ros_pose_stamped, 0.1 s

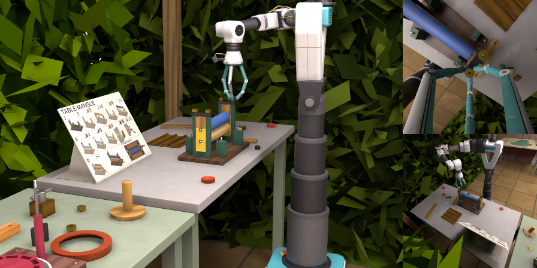R 368 -225 217, 0 0 -100, 1 -100 0, 20, tips 0 -17 198, 14 8 199, -14 7 199. Base. Camera -250 2086 634, 31 -92 -24, -95 -31 -1
pose: {position: {x: 0.3685, y: -0.2250, z: 0.2166}, orientation: {x: -1.000, y: -0.007, z: -0.001, w: 0.002}}
gripper: {position: 0.0195}
thumb: {thumb_x: 0.0000, thumb_y: -0.0167, thumb_z: 0.1984}
index: {index_x: 0.0141, index_y: 0.0079, index_z: 0.1988}
middle: {middle_x: -0.0137, middle_y: 0.0075, middle_z: 0.1987}
base: {forward: 0.0000, left: 0.0000, turn_left: 0.000}

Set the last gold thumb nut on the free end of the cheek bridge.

pose: {position: {x: 0.3679, y: -0.2246, z: 0.2155}, orientation: {x: -1.000, y: -0.007, z: -0.001, w: 0.002}}
gripper: {position: 0.0049}
thumb: {thumb_x: 0.0000, thumb_y: -0.0086, thumb_z: 0.1964}
index: {index_x: 0.0039, index_y: 0.0001, index_z: 0.1947}
middle: {middle_x: -0.0026, middle_y: 0.0000, middle_z: 0.1947}
base: {forward: 0.0002, left: 0.0000, turn_left: 0.000}
